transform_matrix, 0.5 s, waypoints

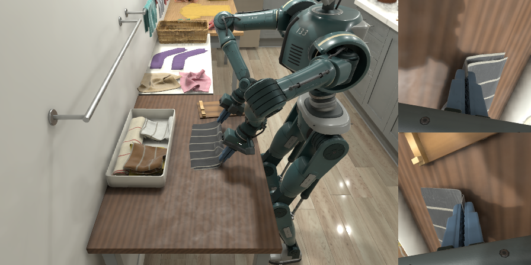R 376 -53 38, 53 0 -85, -85 0 -53, 3. L 381 202 38, 53 1 -85, 85 -1 53, 3. Base. Camera 464 1062 819, 1 -80 -61, -100 0 -2
right matrix: -0.003 -0.849 0.528 0.376 -1.000 0.002 -0.001 -0.053 0.000 -0.528 -0.849 0.038; gripper: 0.003
left matrix: 0.005 0.848 0.531 0.381 1.000 -0.010 0.005 0.202 0.010 0.530 -0.848 0.038; gripper: 0.003
base: 0.000 0.000 0.000

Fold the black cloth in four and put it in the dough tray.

right matrix: -0.003 -0.850 0.527 0.374 -1.000 0.002 -0.002 -0.053 0.000 -0.527 -0.850 0.034; gripper: 0.006
left matrix: 0.005 0.849 0.529 0.379 1.000 -0.010 0.007 0.202 0.011 0.529 -0.849 0.036; gripper: 0.000
base: 0.000 -0.001 0.000
